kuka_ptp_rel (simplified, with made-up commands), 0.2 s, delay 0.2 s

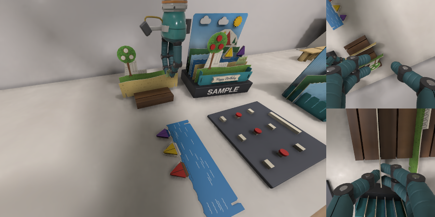R joints 97 15 -80 55 90 -82 30, 528 55 77, -1 -1 -100, 86 51 -1, 0, tips 0 -7 145, 12 6 147, -12 6 146. L joints 102 73 -71 107 107 -95 -32, 436 220 272, 0 0 -100, 1 100 0, 34, tips 0 26 146, 12 -25 146, -12 -24 146. Torso joints 473. Base. Head 11 43. Camera 189 16 229, 72 14 -68, 19 -98 0

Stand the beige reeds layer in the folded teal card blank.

R: PTP_REL {A1 0.99, A2 0.51, A3 0.82, A4 0.46, A5 0.44, A6 -1.26, A7 0.17}
L: GRIP(33.0)
